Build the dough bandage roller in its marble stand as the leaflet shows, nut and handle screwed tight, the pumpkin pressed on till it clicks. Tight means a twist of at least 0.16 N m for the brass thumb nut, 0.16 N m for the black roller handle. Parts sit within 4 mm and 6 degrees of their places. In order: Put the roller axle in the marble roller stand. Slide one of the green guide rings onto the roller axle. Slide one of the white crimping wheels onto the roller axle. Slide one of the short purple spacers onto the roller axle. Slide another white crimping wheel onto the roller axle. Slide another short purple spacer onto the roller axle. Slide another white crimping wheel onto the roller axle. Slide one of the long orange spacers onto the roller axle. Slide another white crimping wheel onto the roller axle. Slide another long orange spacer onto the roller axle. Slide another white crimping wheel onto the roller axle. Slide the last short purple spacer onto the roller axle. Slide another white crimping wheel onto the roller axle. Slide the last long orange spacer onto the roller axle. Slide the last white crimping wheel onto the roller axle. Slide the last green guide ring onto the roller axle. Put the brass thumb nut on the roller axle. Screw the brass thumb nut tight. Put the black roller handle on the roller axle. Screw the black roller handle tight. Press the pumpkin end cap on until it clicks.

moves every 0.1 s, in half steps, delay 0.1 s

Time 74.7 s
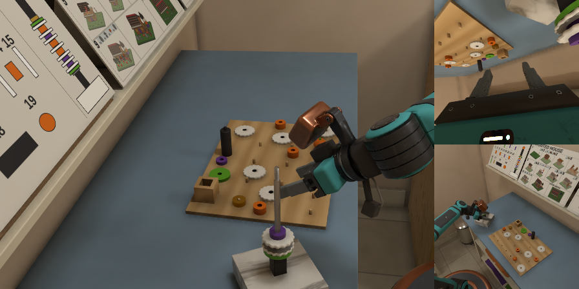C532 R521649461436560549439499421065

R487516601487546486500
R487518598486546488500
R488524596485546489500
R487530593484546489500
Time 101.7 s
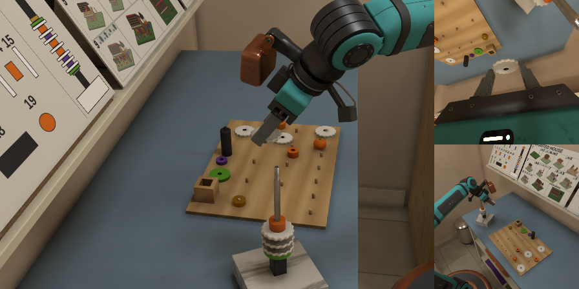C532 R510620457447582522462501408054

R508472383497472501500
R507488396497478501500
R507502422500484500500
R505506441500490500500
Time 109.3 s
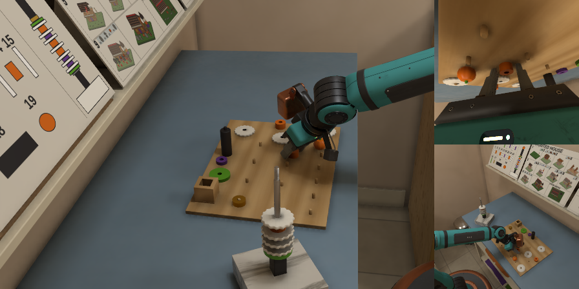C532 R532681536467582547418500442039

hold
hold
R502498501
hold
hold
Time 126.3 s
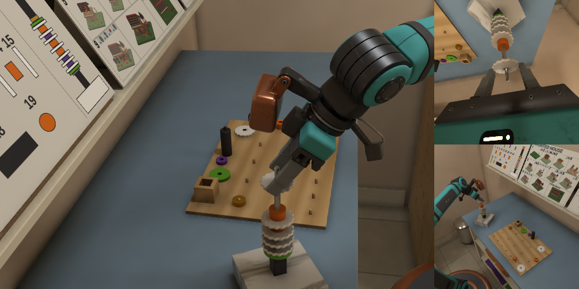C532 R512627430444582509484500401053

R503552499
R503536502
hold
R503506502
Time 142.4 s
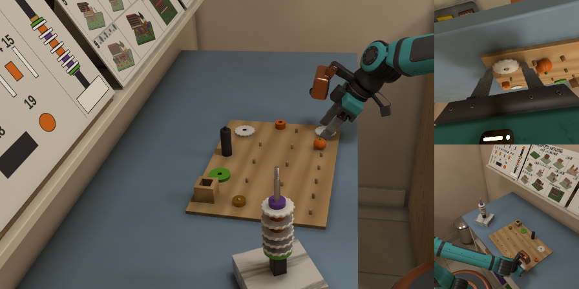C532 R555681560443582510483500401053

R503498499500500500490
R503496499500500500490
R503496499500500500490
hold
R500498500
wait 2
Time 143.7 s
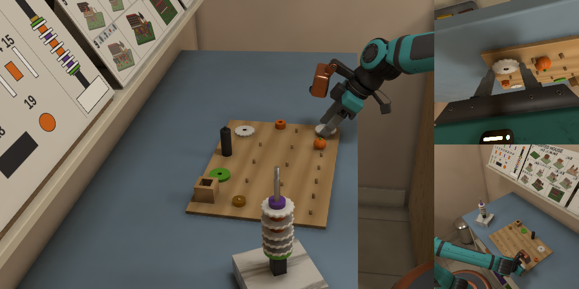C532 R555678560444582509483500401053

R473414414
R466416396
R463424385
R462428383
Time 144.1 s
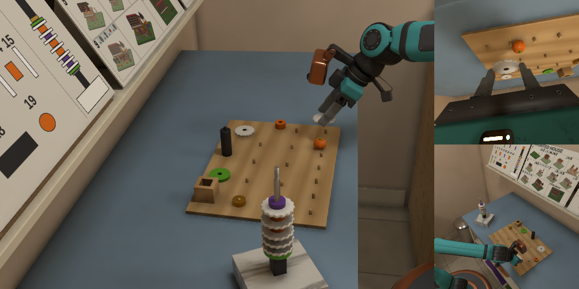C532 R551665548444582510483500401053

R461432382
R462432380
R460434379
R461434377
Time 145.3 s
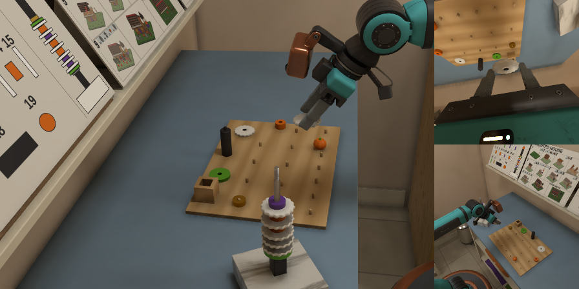C532 R532632489444582511483501401053

R459440376
R457442375
R457448373
R456452370
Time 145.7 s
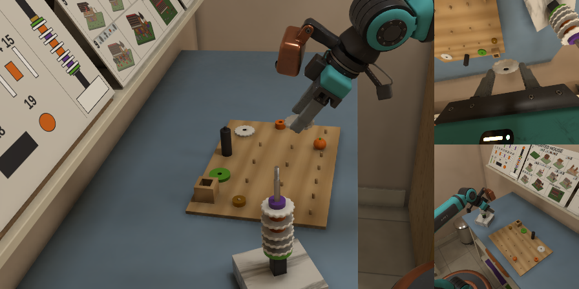C532 R525622469444582510483501401053

R457462368
R458470371
R462484380
R465496394
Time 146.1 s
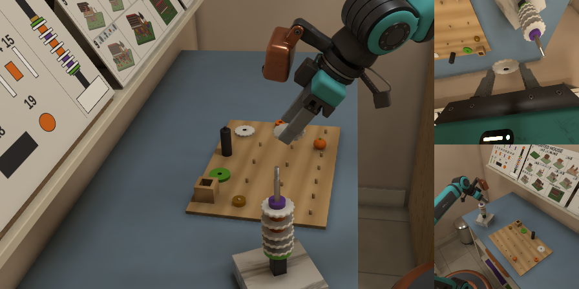C532 R518615447444582510483501401053

R472504418
R480506441
R489504466
hold
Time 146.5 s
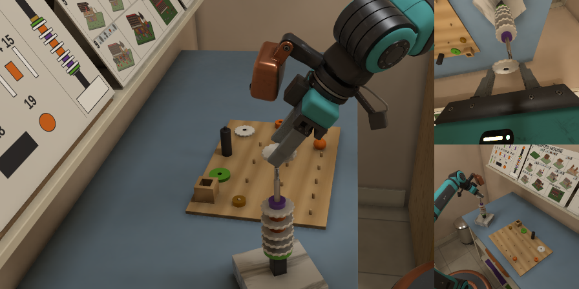C532 R513615432444582510483500401053

hold
R503498499
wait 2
R502502501
R502508501
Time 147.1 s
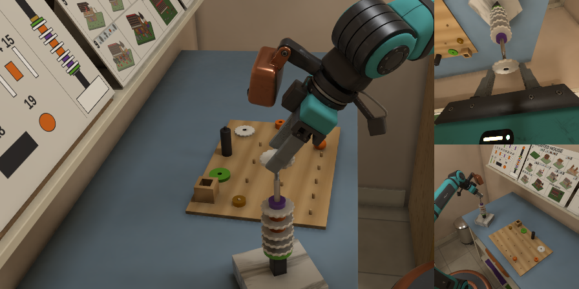C532 R512615430444582510483500401053

R502516501
R503524502
R504528500
R504530500
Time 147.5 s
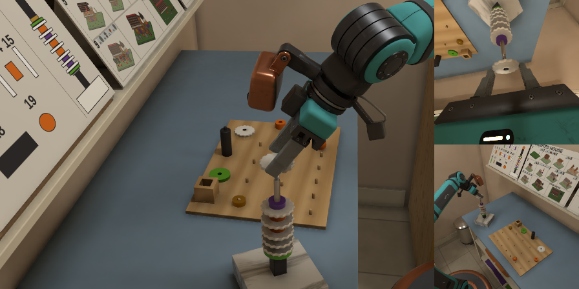C532 R512618430444582510483500401053

R503530499
R502532501
R502536501
R502538501
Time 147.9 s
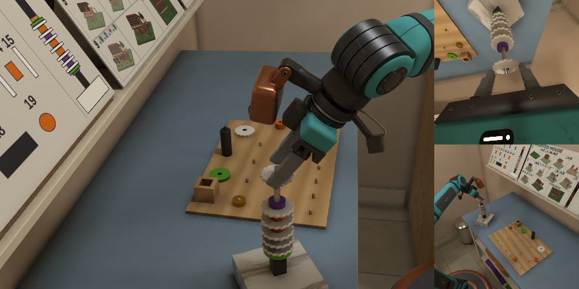C532 R512623430444582510483500401053

R502542501
R502540501
R503536502
R503526499
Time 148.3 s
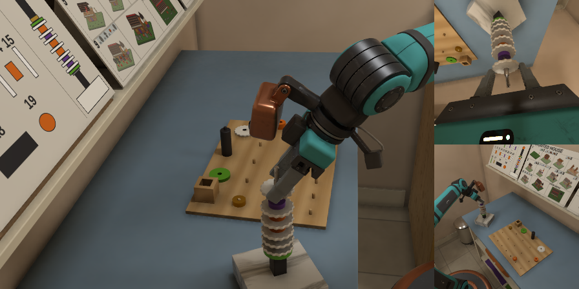C532 R512630430444582510483500401053

R503514499
hold
R502500501
hold
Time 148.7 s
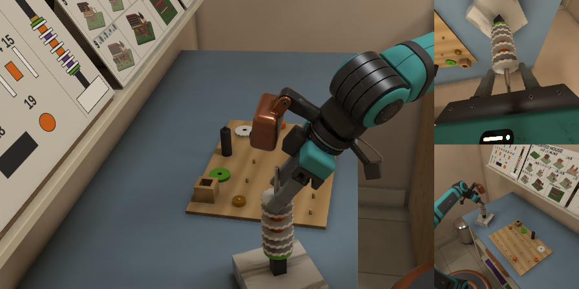C532 R512634430444582510483500401053

hold
R502498501499500502515
hold
hold
hold
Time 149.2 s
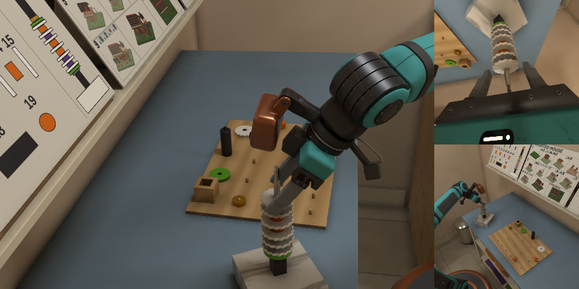C532 R512634430443582509483500401068

R510488499
R522472498
R539446499
R557422504
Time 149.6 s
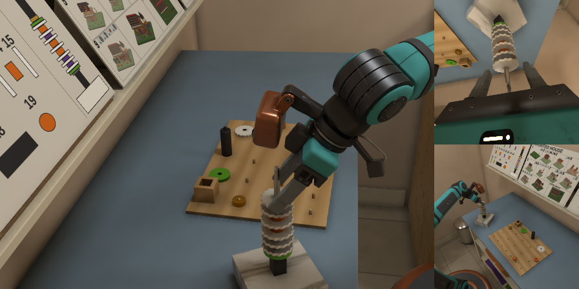C532 R514632430443582509483500401068

R565420532
R561440571
R549474610500500500471
R533504629
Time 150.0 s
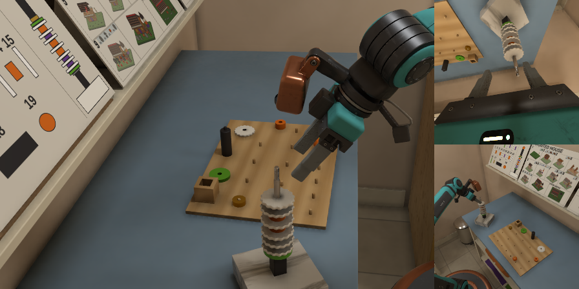C532 R523620436443582509483499401066

R521524635
R513536636
R506542636
R506544636
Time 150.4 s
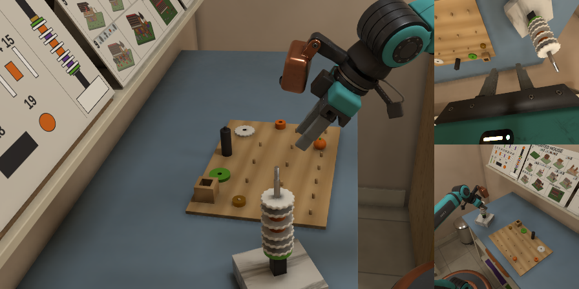C532 R526624458443582508484499401039

R505546635
R505546635
R502548636
R502548636
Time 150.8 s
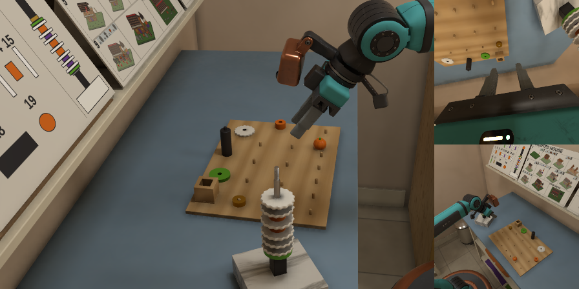C532 R527632481443582508484499401039

R502548636
R504546637
R504546637
R504546637
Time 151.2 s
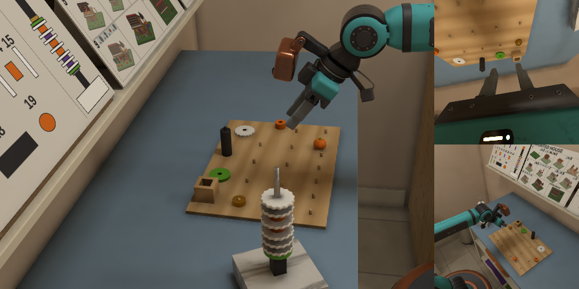C532 R527640503443582508484499401039

R504548637
R503548639
R503548639
R504548637
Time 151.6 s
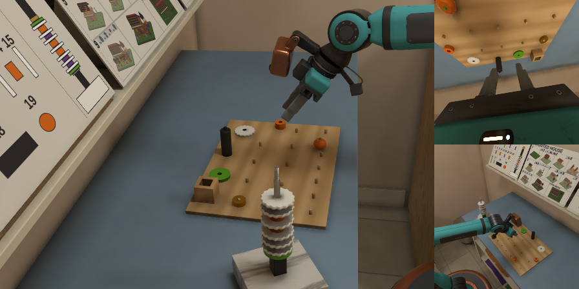C532 R527648526443582508484499401039

R502550636
R502552636
R503554634
R503558630
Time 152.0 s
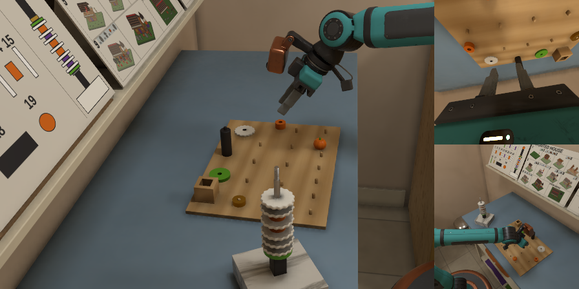C532 R527656548443581508484499401039

R504564617
R503568598
R502564570
R503558540
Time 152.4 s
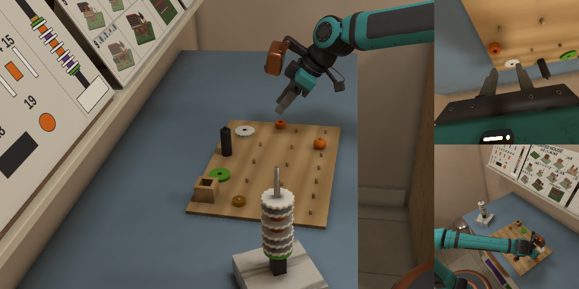C532 R527667567443582509484499401039

R502542517
hold
hold
hold
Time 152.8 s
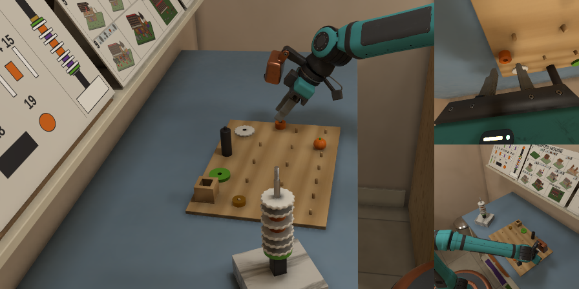C532 R527674571443582509484499401039

R501498498
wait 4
R500496496
hold
hold
R501498498
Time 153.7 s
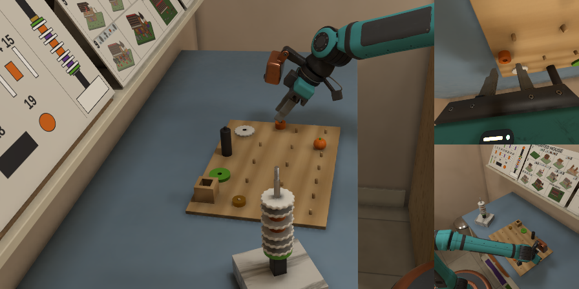C532 R527674571443582509483499401039

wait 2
R501504498
R501512498501500498500
R501522498
R501528498
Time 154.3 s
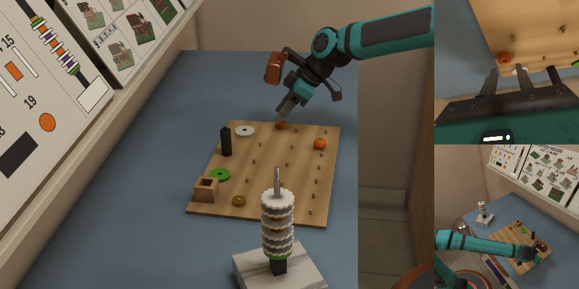C532 R527675571443582509483500401039

R501530498
R501528498
R501518498
hold
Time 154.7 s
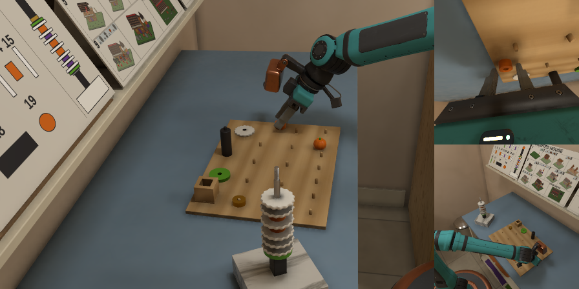C532 R527680571444582509483500401039

hold
R504496497502500501461
hold
hold
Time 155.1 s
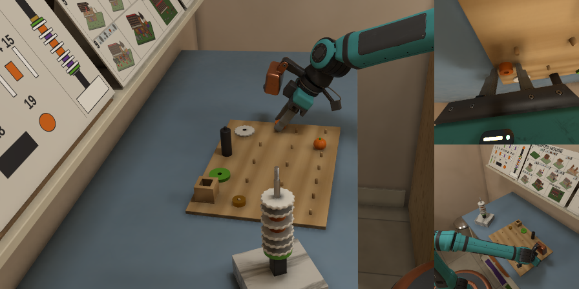C532 R527681571444582509483500401029

R501498498500500500500
hold
hold
R501476498
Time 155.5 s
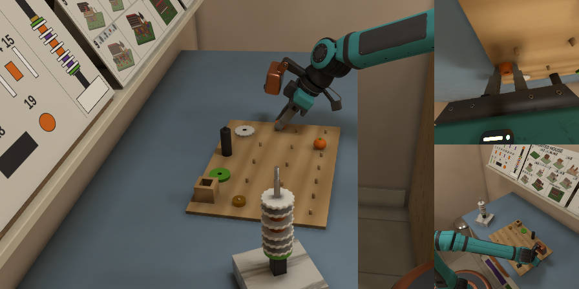C532 R527681571443582510483500401025

R501452494
R497424469
R494412437
R491412406
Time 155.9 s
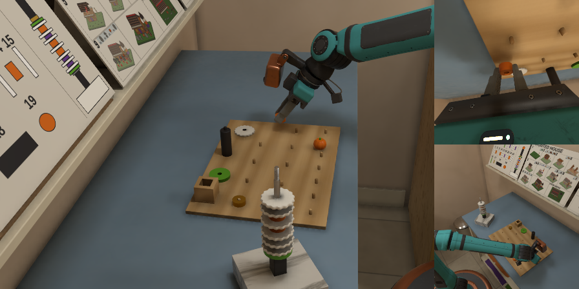C532 R526674569444582510483500401025

R490416387
R487424376
R487428371
R486432369
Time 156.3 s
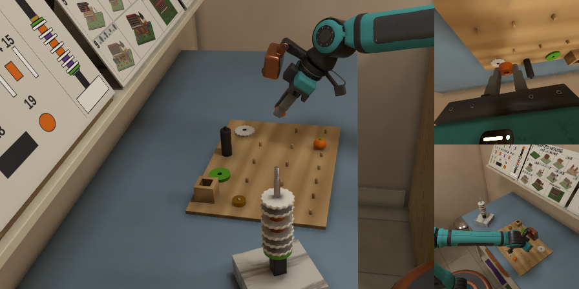C532 R524660550444582510483501401025

R486432369
R486434369
R486434369
R488436370
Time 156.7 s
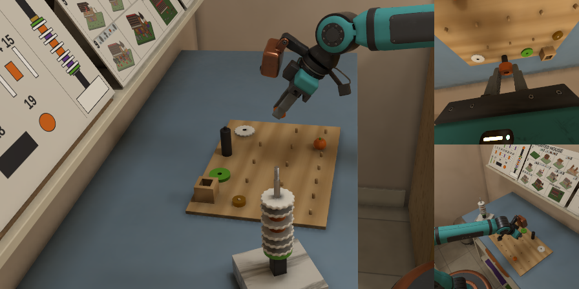C532 R522649529444582511483501401025

R487436367
R486434369
R486434369
R486434369
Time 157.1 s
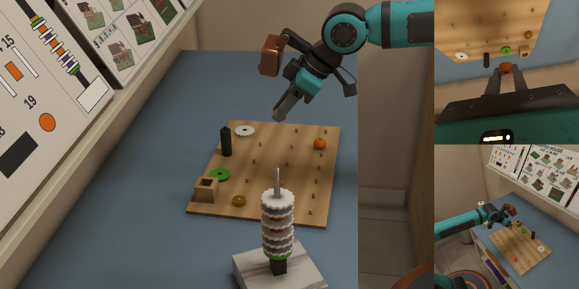C532 R520639507444582511483501401025

R486436369
R486436369
R486436369
R486438366
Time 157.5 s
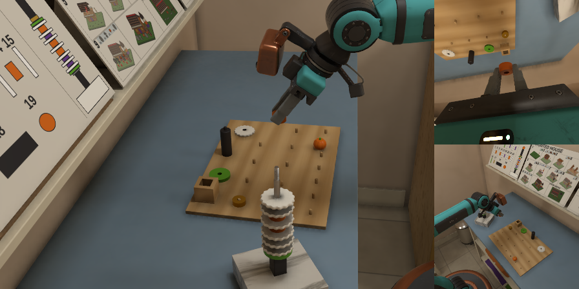C532 R518628485443582511483501401025

R487442364
R485446363
R486450361
R484458360
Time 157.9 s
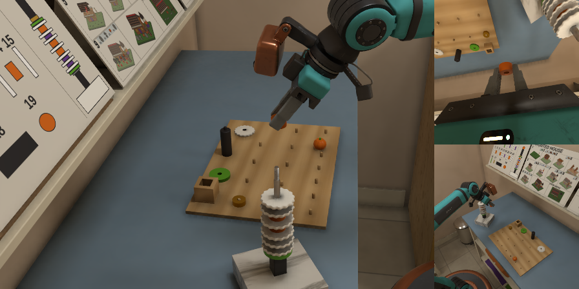C532 R516618463443582511483501401025

R484470360
R485484370
R488496386
R491504410
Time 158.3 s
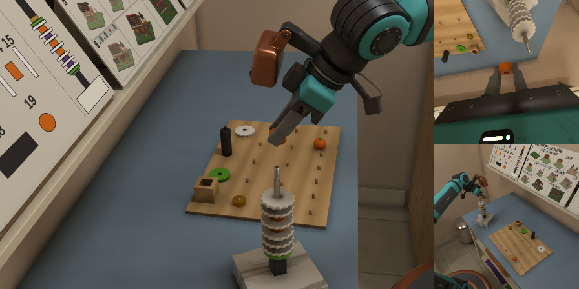C532 R513614441443582511483501401025

R494506433
R497504460
hold
hold
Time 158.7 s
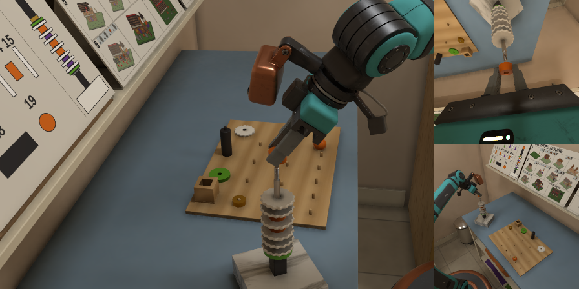C532 R512615430443582510483501401025

hold
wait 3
R503498504
hold
hold
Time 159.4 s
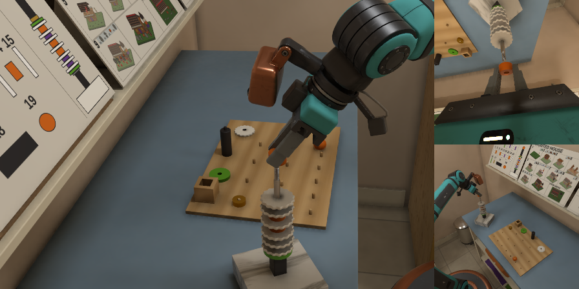C532 R512615430444582510483500401025

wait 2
R502504501
R502508501
R502518501
R502524501
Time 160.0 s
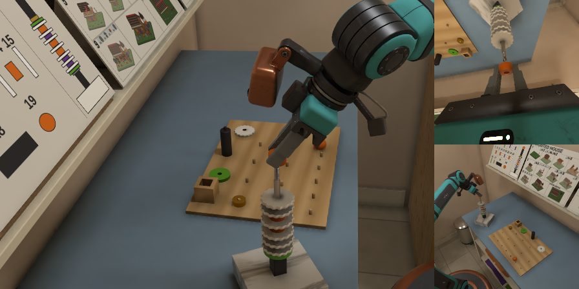C532 R512616430444582510483500401025

R503530499
R503530499
R503530499
R502532501
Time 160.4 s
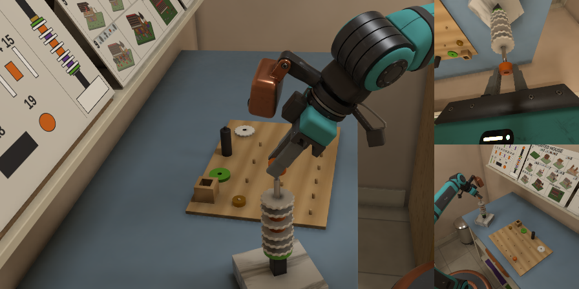C532 R512620430443582510483500401025

R502542501
R503550502
R503548502
R503534502
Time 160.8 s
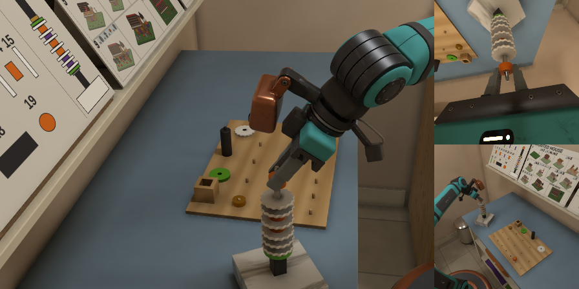C532 R512627430444582510483500401025

hold
hold
R503500499
hold
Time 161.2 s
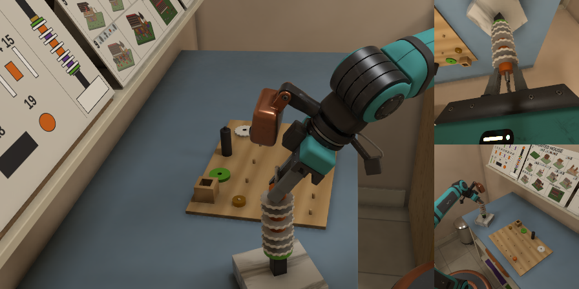C532 R512632430443582510483500401025

hold
hold
R502498501500500500515
hold
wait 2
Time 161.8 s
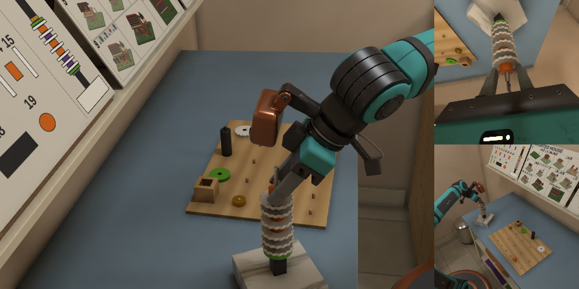C532 R512632430443582510483500401040

R504494500
R514480499
R529460498
R547434501
R558418514
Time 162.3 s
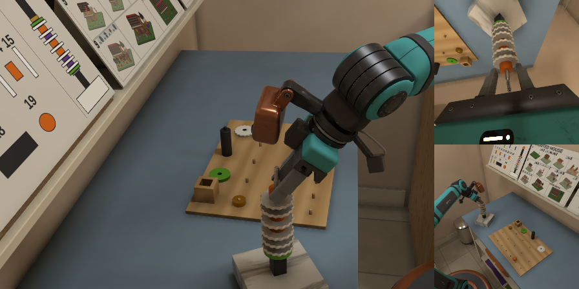C532 R514630430444582510483501401040

R555430554
R540458593500500500525
R519494623
R502518632
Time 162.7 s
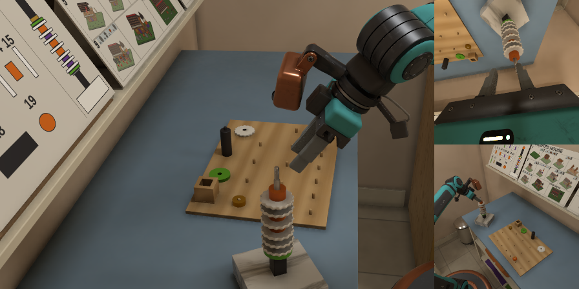C532 R522619436443582510484500401041

R492534633
R485542634
R483546633
R481548632
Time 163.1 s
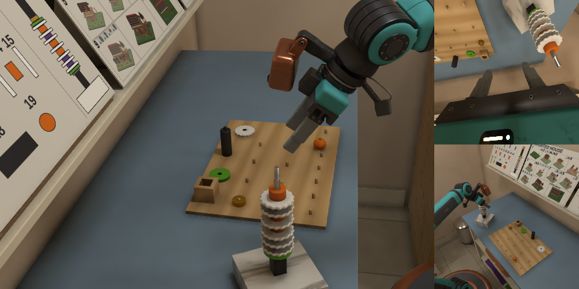C532 R521623458444582509484500401065

R481548632
R481548632
R480548633
R480550633
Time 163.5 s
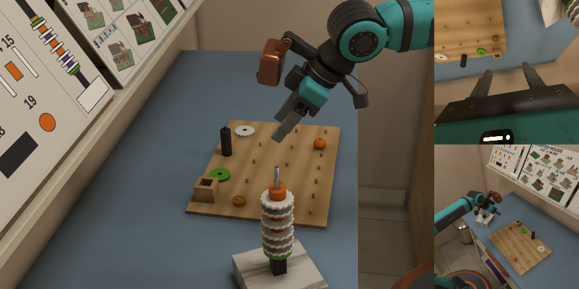C532 R517631480444582509484500401065

R480550633
R480550633
R481548632
R480548633
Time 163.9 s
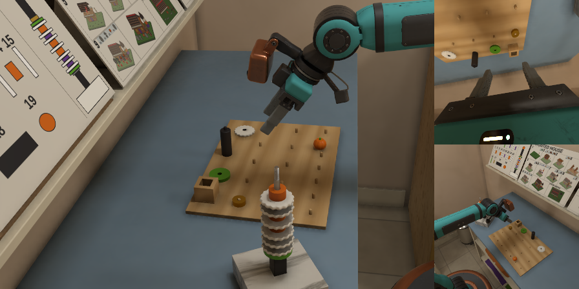C532 R514639502443582509484500401065

R481548632
R480550633
R481550632
R480552633
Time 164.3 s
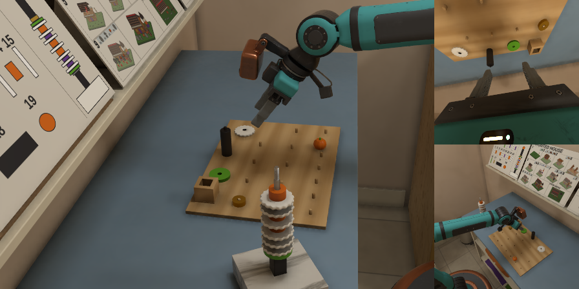C532 R510647524443582509484500401065

R481552632
R480554631
R480558626
R481562620
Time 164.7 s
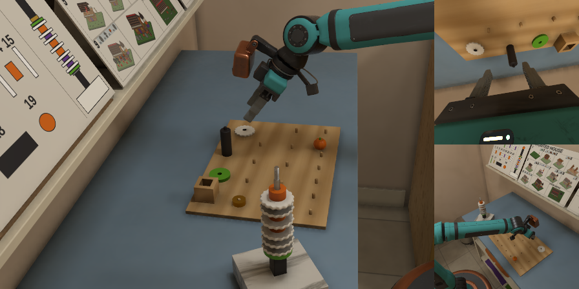C532 R506656545443582509484500401065

R486566602
R489566581
R495560550
R497550526
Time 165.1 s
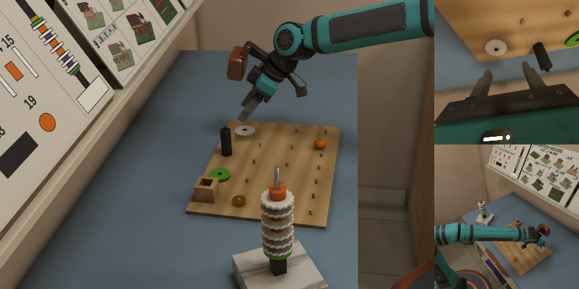C532 R503667564443582509484500401065

R501532507
hold
hold
hold
